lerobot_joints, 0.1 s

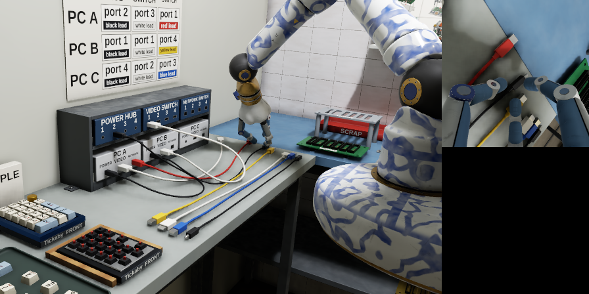R joints 35 47 25 99 110 -53 5, 519 -268 34, -2 -52 -85, -87 -41 27, 28, tips 0 -22 146, 19 11 147, -19 11 147. Torso joints 511. Base. Camera -35 862 383, 50 -82 -29, -84 -54 6
{"j1.pos": 35.3, "j2.pos": 47.4, "j3.pos": 25.4, "j4.pos": 99.0, "j5.pos": 110.5, "j6.pos": -52.8, "j7.pos": 4.9, "grip.pos": 20, "thumb_x.pos": 0.0, "thumb_y.pos": -21.8, "thumb_z.pos": 146.5, "index_x.pos": 19.1, "index_y.pos": 10.9, "index_z.pos": 146.8, "middle_x.pos": -19.3, "middle_y.pos": 11.4, "middle_z.pos": 146.5, "t1.pos": 511.0, "forward.pos": 0.0, "left.pos": 0.0, "turn_left.pos": 0.0}

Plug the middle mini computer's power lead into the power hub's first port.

{"j1.pos": 29.0, "j2.pos": 48.2, "j3.pos": 21.7, "j4.pos": 100.5, "j5.pos": 104.0, "j6.pos": -56.3, "j7.pos": 14.3, "grip.pos": 20, "thumb_x.pos": 0.0, "thumb_y.pos": -22.3, "thumb_z.pos": 147.0, "index_x.pos": 19.0, "index_y.pos": 11.4, "index_z.pos": 146.9, "middle_x.pos": -19.1, "middle_y.pos": 10.6, "middle_z.pos": 147.0, "t1.pos": 510.7, "forward.pos": 0.0, "left.pos": 0.0, "turn_left.pos": 0.0}
